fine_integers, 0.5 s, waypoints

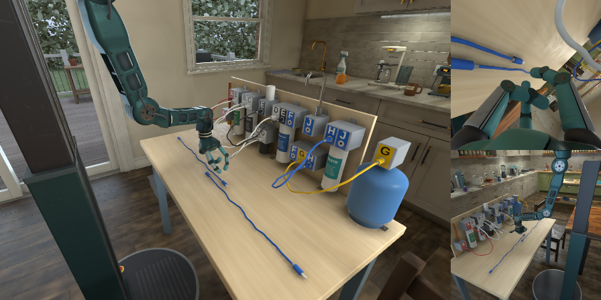R 410 -44 66, 10 -69 -71, 11 -71 70, 27, tips 0 29 107, 15 9 152, -16 9 152. Base. Camera 7 -735 579, 47 75 -46, 85 -53 0
41037,-4435,6606,23606,1822,703,2682,0,2926,10677,1539,889,15227,-1568,905,15240,0,0,0

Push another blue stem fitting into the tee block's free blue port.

41110,-4558,5864,23709,1388,572,2703,0,2920,10678,1553,935,15245,-1574,866,15242,1,0,1
